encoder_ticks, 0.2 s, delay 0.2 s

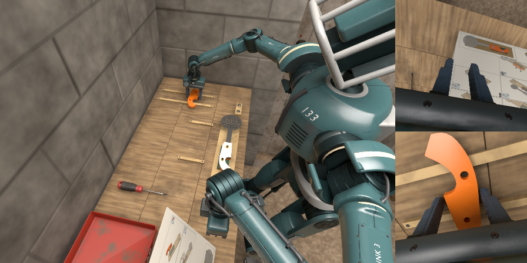R joints 67 69 -93 70 -89 64 -77, 442 -522 22, 0 1 -100, 98 -20 0, 60. L joints 119 68 -114 128 99 -85 49, 350 270 240, 1 0 -100, 15 99 0, 26. Torso joints 437. Base. Camera 399 502 878, 1 -66 -75, -100 -3 1
2809,2828,993,2845,1032,2779,1173,60,3397,2826,747,3506,3173,1076,2602,26,437,0,0,2048

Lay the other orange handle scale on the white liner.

2809,2829,993,2845,1032,2779,1173,36,3397,2826,747,3506,3173,1076,2602,26,437,0,0,2048
